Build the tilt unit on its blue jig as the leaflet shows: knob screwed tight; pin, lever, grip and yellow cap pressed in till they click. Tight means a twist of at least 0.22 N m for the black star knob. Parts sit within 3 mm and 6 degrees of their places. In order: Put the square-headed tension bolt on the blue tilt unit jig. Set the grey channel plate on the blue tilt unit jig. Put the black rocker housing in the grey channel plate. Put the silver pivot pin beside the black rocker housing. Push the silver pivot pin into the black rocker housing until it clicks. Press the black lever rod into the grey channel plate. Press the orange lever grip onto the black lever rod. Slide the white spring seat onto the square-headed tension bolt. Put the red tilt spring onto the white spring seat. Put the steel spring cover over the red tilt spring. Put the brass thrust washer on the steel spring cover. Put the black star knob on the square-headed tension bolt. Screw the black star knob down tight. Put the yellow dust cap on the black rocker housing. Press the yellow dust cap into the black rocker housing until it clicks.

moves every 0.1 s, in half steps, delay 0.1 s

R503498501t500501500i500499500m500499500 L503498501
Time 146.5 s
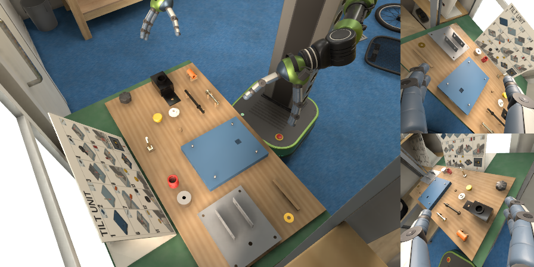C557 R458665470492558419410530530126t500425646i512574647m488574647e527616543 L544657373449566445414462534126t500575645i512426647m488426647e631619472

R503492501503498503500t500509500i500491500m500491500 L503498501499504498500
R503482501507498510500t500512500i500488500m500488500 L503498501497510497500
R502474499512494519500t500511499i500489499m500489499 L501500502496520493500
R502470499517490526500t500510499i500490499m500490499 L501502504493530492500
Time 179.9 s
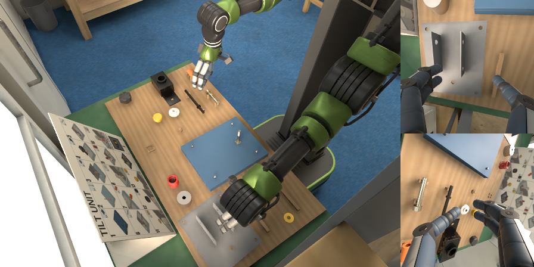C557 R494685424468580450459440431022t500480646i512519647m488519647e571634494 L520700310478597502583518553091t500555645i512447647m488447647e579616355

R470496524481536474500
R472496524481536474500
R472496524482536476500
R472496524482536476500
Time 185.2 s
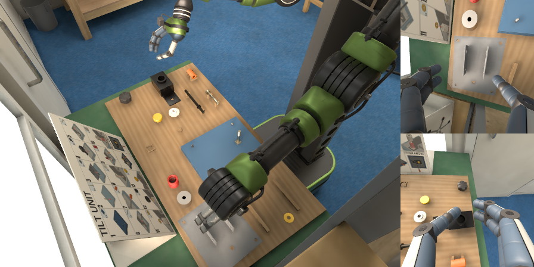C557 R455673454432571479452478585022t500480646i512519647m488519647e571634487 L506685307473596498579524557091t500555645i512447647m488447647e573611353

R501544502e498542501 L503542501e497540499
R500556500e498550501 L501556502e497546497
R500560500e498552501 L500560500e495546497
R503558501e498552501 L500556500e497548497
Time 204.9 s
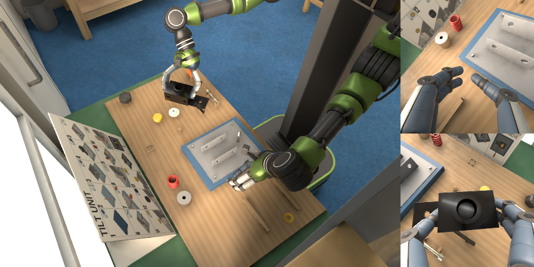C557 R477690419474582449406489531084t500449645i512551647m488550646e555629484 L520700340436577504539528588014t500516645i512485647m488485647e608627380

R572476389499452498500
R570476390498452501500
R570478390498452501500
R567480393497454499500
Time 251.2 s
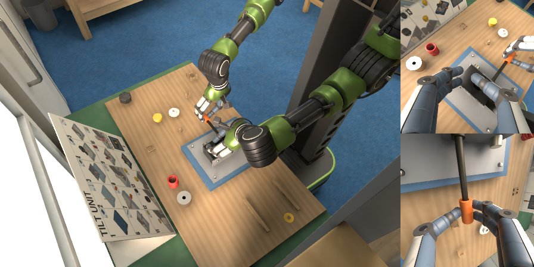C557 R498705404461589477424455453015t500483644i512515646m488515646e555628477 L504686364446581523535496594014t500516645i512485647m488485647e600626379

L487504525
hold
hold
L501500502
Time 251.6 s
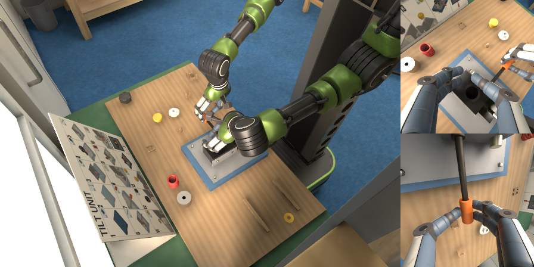C557 R498705404461589477424455453015t500483644i512515646m488515646e555628477 L502687368448583521531495595014t500516645i512485647m488485647e599626381

hold
Lt500501500
Lt500509503i500492503m500492503
Lt500527505i500473505m500473505
Lt500542503i500454502m500454502
Lt500548497i500452497m500453497
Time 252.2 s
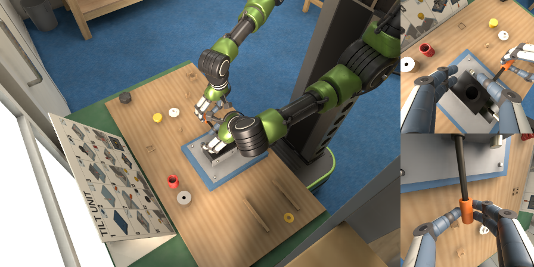C557 R498705404462589477424455453015t500483644i512515646m488515646e555628477 L502687368448583521531495595048t500533650i512468651m488468652e599626381

Li500467495m500467495
Lt500518495
Li500494498m500494498
Lm500498499
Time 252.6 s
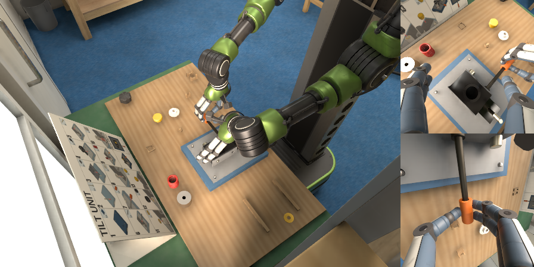C557 R498705404461589477424455453015t500483644i512515646m488515646e555628477 L502687368448583521531495595126t500574646i512428648m488428648e599626381

Rt500518492i500486494m500484494 Lt500496500i500503499m500503499
Rt500506498i500495499m500494499 Lt500487500i500511499m500511499
Rt500499500i500501500m500501500 Li500511499m500511499
Rt500498500i500502500m500502500 Lt500489500i500511500m500511500
R501498504t500498500i500503500m500503500 Lt500488500i500512500m500512500
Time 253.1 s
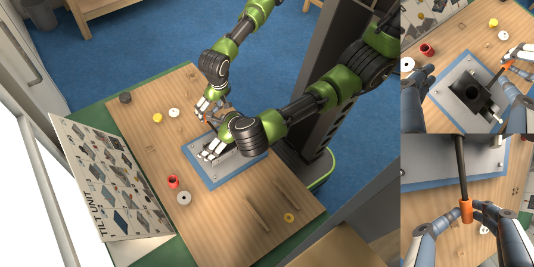C557 R498705404461589477424455453017t500481644i512515646m488516647e555628477 L502687368448583521531495595110t500564646i512437647m488437647e599626381

R509484508t500497500i500504500m500504500 Lt500488500i500512500m500512500
R516466512t500494501i500507500m500507500 Lt500488500i500511500m500511500
R521454514499492503500 Lt500488496i500512496m500512496
R522450518498484507500t500498501 L501498504499500498500t500488491i500512492m500512492
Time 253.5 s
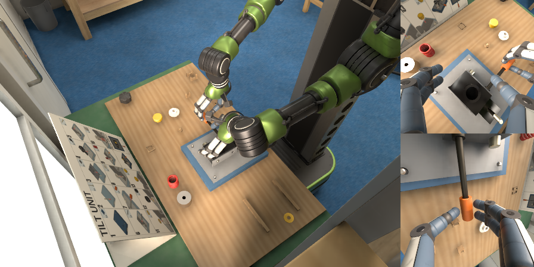C557 R498703405462589477424455453026t500477645i512520646m488521647e556628478 L501687368448583521531495595083t500550646i512451647m488450647e599626381

R524448524497474511500i500502500 L498496507498496494500t500487485i500513485m500513485
R526442530498466515500 L492494513497490490500t500495498i500502500m500502500
R528436537500460519500 L479490534493482485500t500490497i500507498m500507498
R530430543502458520500t500499500 L465486555492476480500t500498497i500501498m500501498
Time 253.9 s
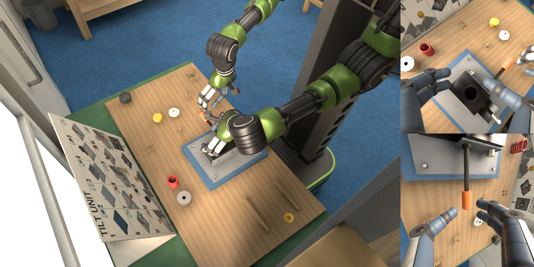C557 R502694408460587471434451444032t500475646i512524646m488524647e561629486 L501687369450584519529495596053t500535635i512465636m488465636e599626381

R531426547505460522500 L447480579490472476500t500492495i500507495m500508495
R532424549507460521500 L436476596492470473500t500487494i500510496m500510496
R532422549509462522500 L428474606492470473500t500503499i500498499m500498499
R531422551511462522500 L425474609494470473500t500507498i500496496m500496496
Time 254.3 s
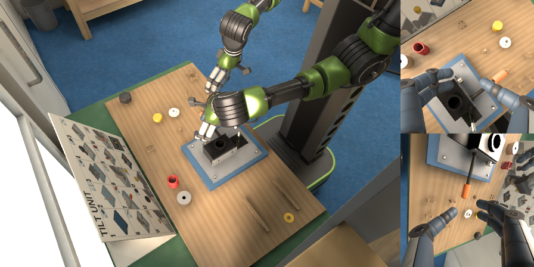C557 R507681416458582462456445429033t500474646i512524646m488524647e569628498 L493685380460592508513497599037t500526631i512472634m488472634e594625385

R533422551513462523500 L425474609495470472500i500495497m500495497
R530424549513462523500 L425474609497470471500
R531426547513462523500 L427478607497470471500
R529430545513462521500 L430482604499470471500
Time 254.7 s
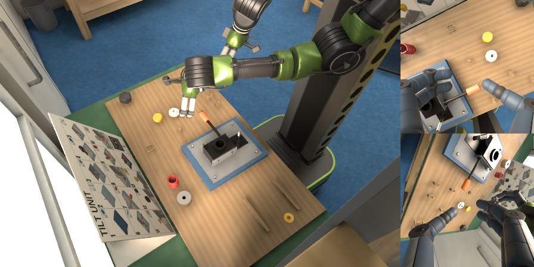C557 R513668425457580458482446418033t500474646i512524646m488524647e574625509 L480681398477597498495500600047t500532629i512468631m488469631e579619389

R528436544513462521500 L440492590500470473500
R525446540511462522500 L453500571501474477500
R520460531508464520500 L470508545502480480500
R515476521505466517500 L484510524502486487500
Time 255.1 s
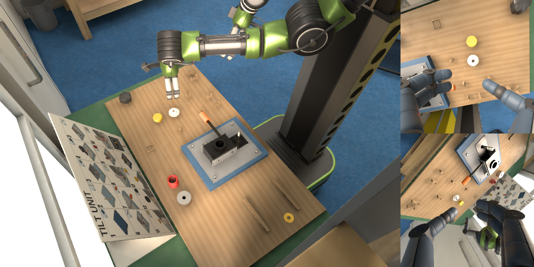C557 R517656432457577453508452413033t500474646i512524646m488524647e576621521 L468679415495600495477503597048t500533629i512468631m488468631e561607396

R509490510502472514500 L496508508502492493500
R505500503501478510500
hold
hold
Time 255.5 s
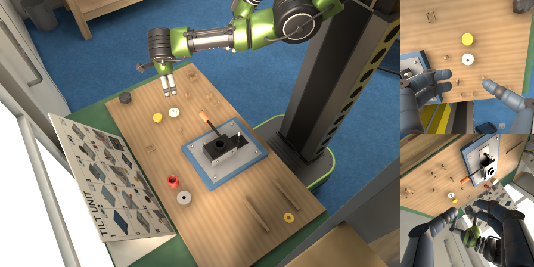C557 R518653435459575447528455415033t500474646i512524646m488524647e578617528 L466681418501600496471504596048t500533629i512468631m488468631e554601397

hold
hold
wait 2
R506498500 L504498499
L506496498
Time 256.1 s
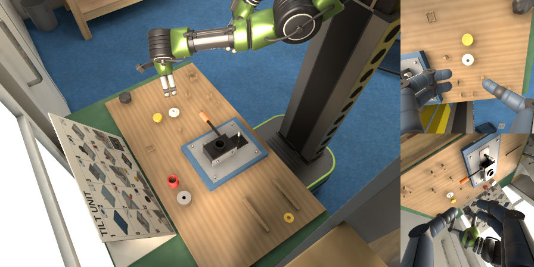C557 R518654435460574447530456416033t500474646i512524646m488524647e579617529 L466681417501600496471504596048t500533629i512468631m488468631e554601397

hold
L504498499
hold
hold
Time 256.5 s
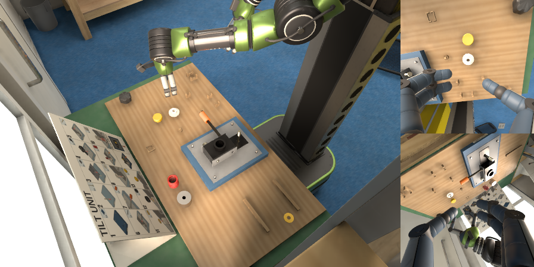C557 R519654435460574447530456416033t500474646i512524646m488524647e579617529 L467681417501600496471504596048t500533629i512468631m488468631e554602397

hold
R504506499e500508500 L502506499e498508501
R504520499e500522500 L502518499e498520501
R504536499e500538500 L504536499e498536501
R502550499e502546499 L502550499e496544501
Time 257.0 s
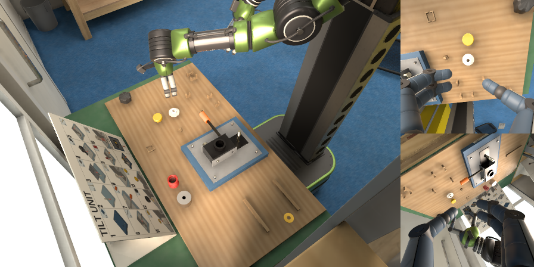C557 R519655435460574447530456416033t500474646i512524646m488524647e578618529 L466682417501600496471504596048t500533629i512468631m488468631e554603397

R502560499e503550501 L502560499e494546500
R502558499e501552502 L502556499e496548499
R504556499e500552500 L504556499e498548501
R504550499e500552500 L504550499e500550500
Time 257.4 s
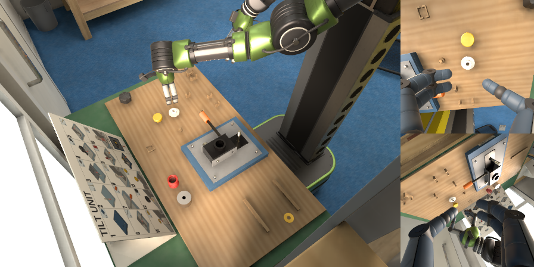C557 R519665435460574447530456416033t500474646i512524646m488524647e579626529 L466692417501600496471504596048t500533629i512468631m488468631e554611397

R504548499e500552500 L504548499e500550500
R502548499e502552499 L502548499e500550500
R502548499e502552499 L502548499e500552500
R502550499e500552500 L502550499e500552500
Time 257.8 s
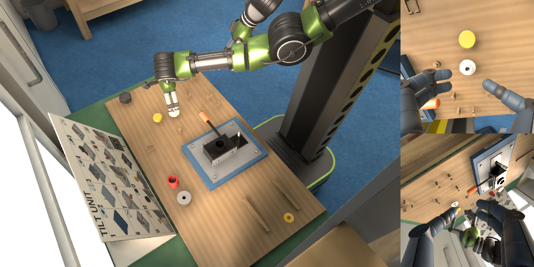C557 R519674435460574447530456416033t500474646i512524646m488524647e579635529 L466701417501600496471504596048t500533629i512468631m488468631e554620397

R504548499e500552500 L502546499e500552500
R504540499e499552498 L504538501e504556501
R504524499e499538498 L504524501e504542501
hold
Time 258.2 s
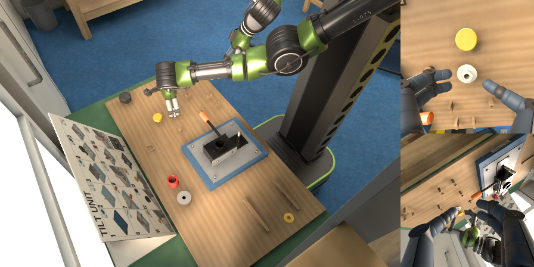C557 R519682435460574447530456416033t500474646i512524646m488524647e578645529 L466710417501600496471504596048t500533629i512468631m488468631e554629397

hold
hold
Rt500495500i500505500m500505500 L506510500500498500500
Rt500493500i500508500m500508500 L510520499
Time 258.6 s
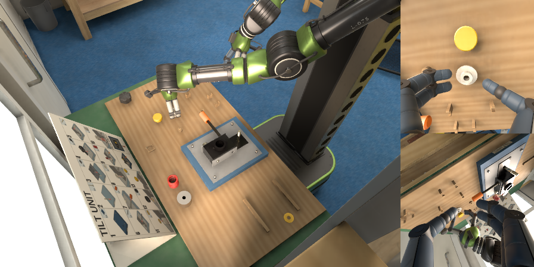C557 R519684435460574447530456416034t500474646i512524646m488525647e578647529 L467711417501600496471504596048t500533629i512468631m488468631e554632397

R502500499 L510528499
L508528500500498500500
Rm500501500 L504524501
L503518501
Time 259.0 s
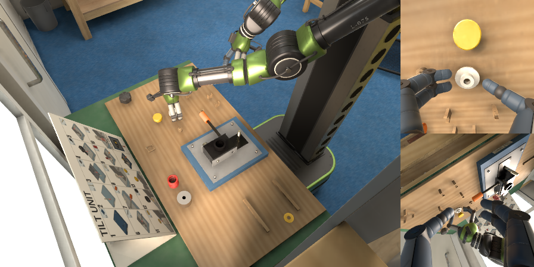C557 R519684435460574447530456416047t500467646i512532647m488532647e578647529 L468716417502600496470504595048t500533629i512468631m488468631e554632397

L502512499
hold
hold
hold
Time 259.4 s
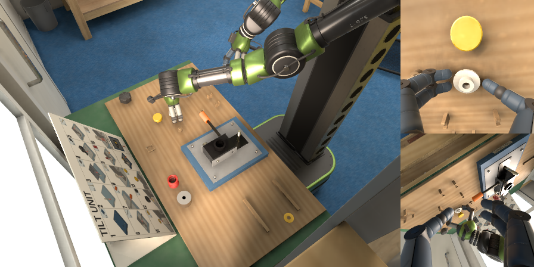C557 R519684435460574447530456416048t500467646i512532647m488532647e578647529 L468718417502600496470504595048t500533629i512468631m488468631e553630397

Lt500496500i500504500m500504500
Lt500495500i500505500
L502498499501502502500t500495500i500505500m500505500
Lt500495500i500505500m500505500
Lt500495500i500505500m500505500
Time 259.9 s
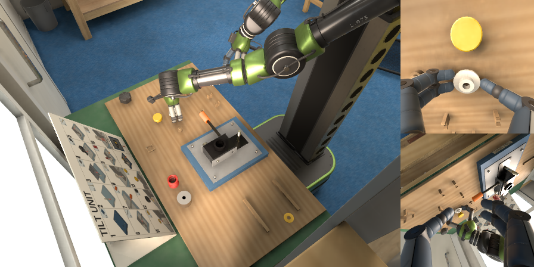C557 R519684435460574447530456416048t500467646i512532647m488532647e578647529 L468718417501600496470504595038t500528629i512473631m488473631e553630397

Lt500498500i500505500m500505500
Li500501499m500501499
Lt500496497i500503498m500502498
Lt500492497i500504498m500504498
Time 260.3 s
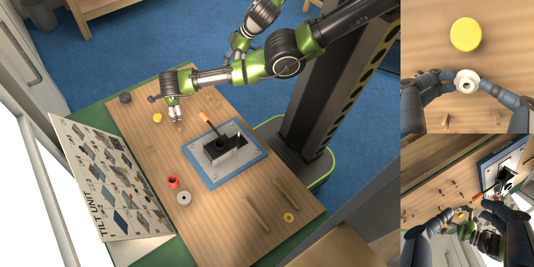C557 R519684435460574447530456416048t500467646i512532647m488532647e578647529 L468718417501600496471504595035t500527630i512475631m488475631e553631397

Lt500492496i500505498
L503498501500498500500t500493497i500506498m500505498
L504496501
L504486499
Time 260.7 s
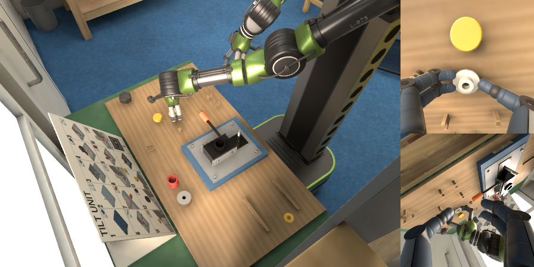C557 R519684435460574447530456416048t500467646i512532647m488532647e578647529 L468718418501600496470504595033t500525628i512475631m488476630e553631397

L504472499
L509454495500498500500
L519440488500494500500
L545432471500492500500
